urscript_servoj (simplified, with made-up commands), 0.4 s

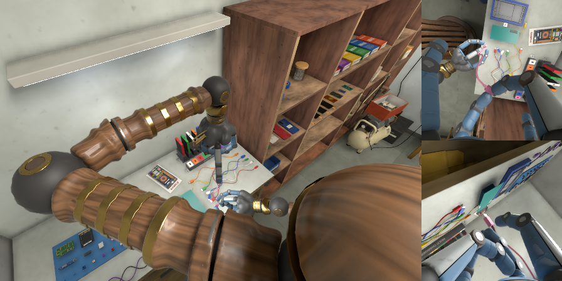R joints -20 -25 -14 105 18 -13 -28, 468 110 102, 72 59 -37, 25 27 93, 0, tips 0 33 117, 22 0 179, 1 -8 152, -22 0 179. L joints 39 88 -93 127 86 -89 -36, 517 81 422, 0 0 -100, 55 83 0, 6, tips 0 12 161, 115 0 177, 0 -13 162, -116 0 177. Torso joints 642. Base. Camera 138 368 1020, 55 -38 -74, -59 -80 -3
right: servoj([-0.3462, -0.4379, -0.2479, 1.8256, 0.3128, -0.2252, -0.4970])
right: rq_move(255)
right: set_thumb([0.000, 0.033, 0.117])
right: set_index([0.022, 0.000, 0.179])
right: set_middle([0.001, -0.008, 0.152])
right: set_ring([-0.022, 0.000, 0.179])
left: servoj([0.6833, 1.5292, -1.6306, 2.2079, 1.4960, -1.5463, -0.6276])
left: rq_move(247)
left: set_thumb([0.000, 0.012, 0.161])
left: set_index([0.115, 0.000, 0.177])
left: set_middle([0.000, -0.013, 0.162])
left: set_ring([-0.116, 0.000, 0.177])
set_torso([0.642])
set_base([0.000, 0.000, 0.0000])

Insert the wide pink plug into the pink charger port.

right: servoj([-0.3262, -0.4345, -0.2636, 1.8312, 0.3110, -0.2560, -0.4805])
right: set_thumb([0.000, 0.035, 0.122])
right: set_index([0.023, 0.000, 0.179])
right: set_middle([0.000, -0.020, 0.140])
right: set_ring([-0.023, 0.000, 0.179])
left: rq_move(255)
left: set_thumb([0.000, 0.000, 0.151])
left: set_middle([-0.001, 0.008, 0.144])
set_base([0.000, 0.000, 0.0002])
